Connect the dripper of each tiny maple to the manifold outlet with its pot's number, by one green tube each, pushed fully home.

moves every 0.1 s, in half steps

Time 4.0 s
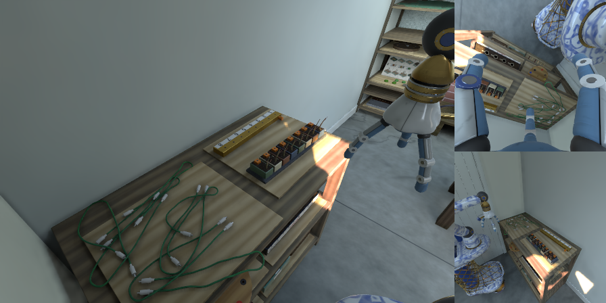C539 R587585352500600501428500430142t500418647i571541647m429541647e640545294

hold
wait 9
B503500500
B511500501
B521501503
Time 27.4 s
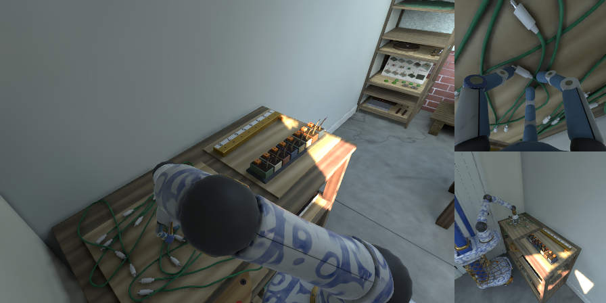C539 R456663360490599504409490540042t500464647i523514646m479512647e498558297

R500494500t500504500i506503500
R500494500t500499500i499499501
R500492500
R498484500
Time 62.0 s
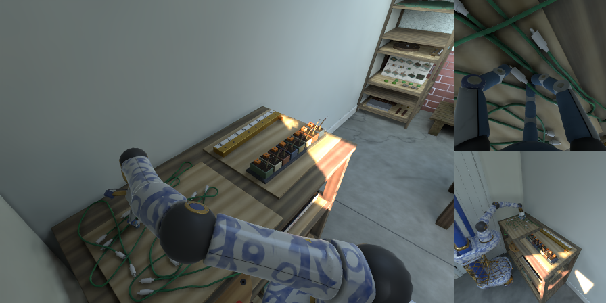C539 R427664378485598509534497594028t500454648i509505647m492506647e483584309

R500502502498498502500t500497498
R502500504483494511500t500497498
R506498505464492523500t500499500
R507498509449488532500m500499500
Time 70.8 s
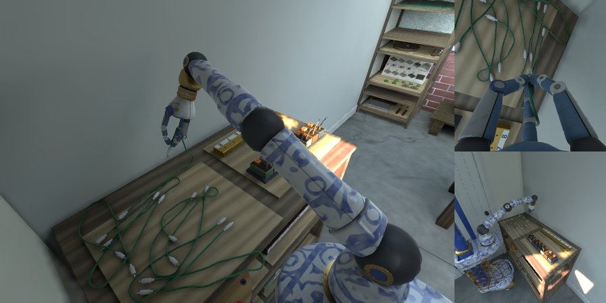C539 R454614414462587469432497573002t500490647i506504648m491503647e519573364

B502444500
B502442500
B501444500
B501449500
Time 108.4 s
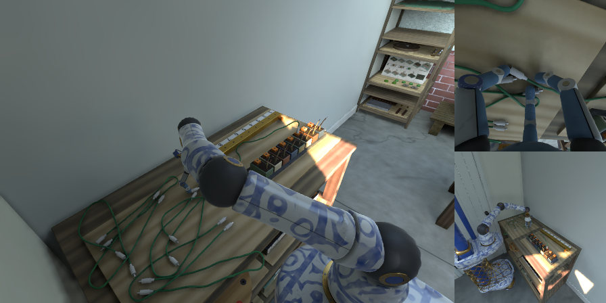C539 R471663408503600502588496548038t500454647i515509647m485508647e497580333

hold
Rt500499500
R500502500t500500501
Rt500501502
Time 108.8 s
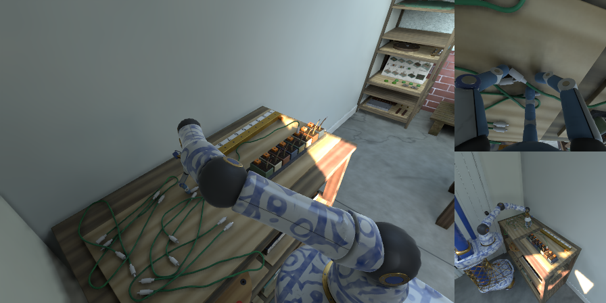C539 R471663408503600502587496548039t500452646i515509647m485508647e497581333

Rt500503502
Rt500504501
Rt500505500
Rt500505499i493496500m506497500
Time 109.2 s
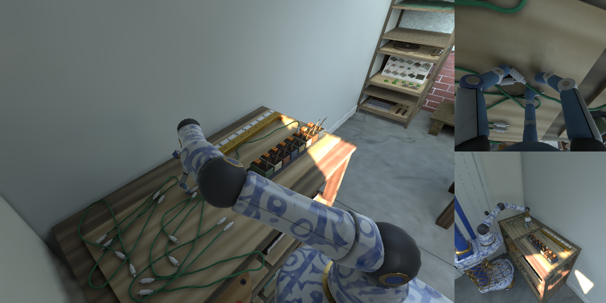C539 R471663408503600502587497548038t500453648i515509647m485508647e497581333

Rt500504498
Rt500503497
Rt500501497
Rt500499498
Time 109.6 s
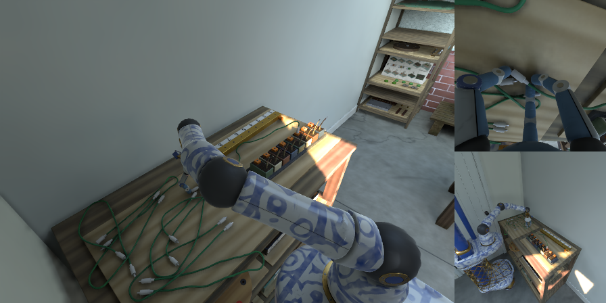C539 R471664408503600502587497548027t500456645i509505647m490506647e497581333

Rt500497501
Rt500496503
Rt500496504
Rt500498504
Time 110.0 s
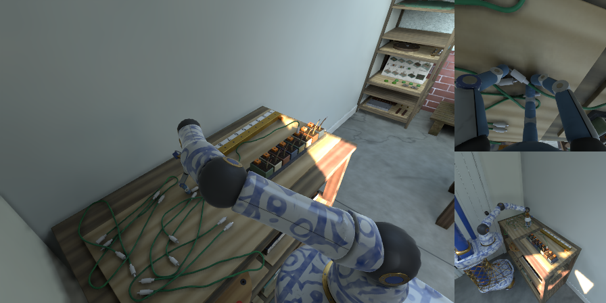C539 R471664408503600502587496548030t500451647i508505647m491505647e497581333

Rt500501501
Rt500503499
Rt500505496
Rt500502498
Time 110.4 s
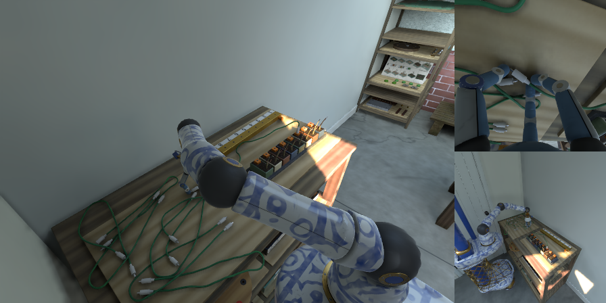C539 R471664408503600502587496548028t500453647i508505647m491505647e497581333

hold
Rt500499501
hold
hold
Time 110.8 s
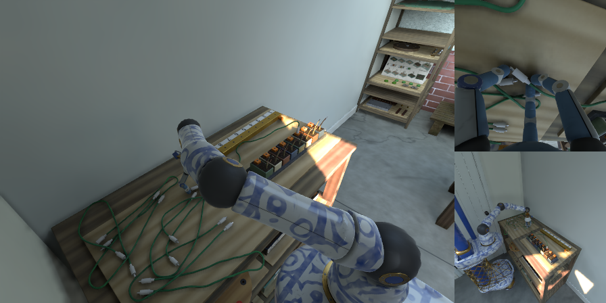C539 R471664408503600502587496548028t500454647i508505647m491505647e497581333

hold
hold
hold
R504498502490500519500
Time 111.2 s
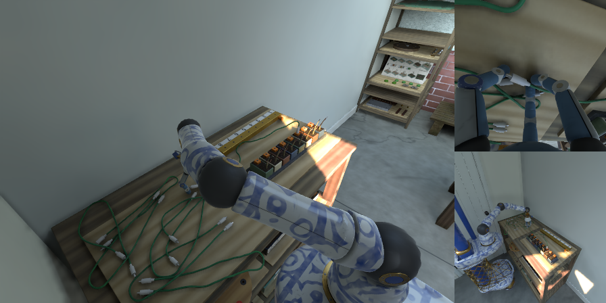C539 R471664408503600502587496548028t500453647i508505647m491505647e497581333

R508498503477500538500
R513498507468500553500
R510500505465500561500e553466584
R510500505465500565500e554484592
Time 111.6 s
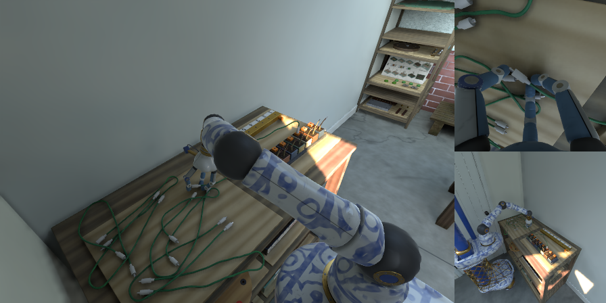C539 R471664408475596485584529546028t500453647i508505647m491505647e506573346

R511500507467500561500e552502592
R508502505472500551500e545514579
R504504504479500538500m500502501
R502504502488500523500m500505502
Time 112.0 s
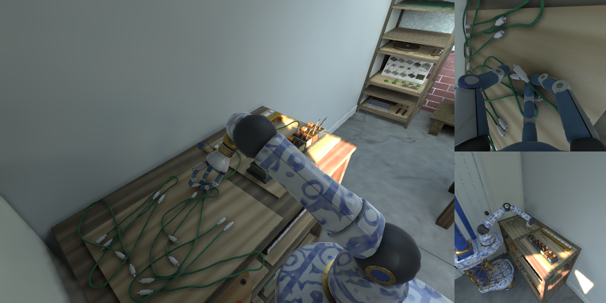C539 R472663409439572466563570535026t500453647i508505647m493502645e515574361

R502504502493500513500m499507502
Rm498508503
Rm497509503
hold
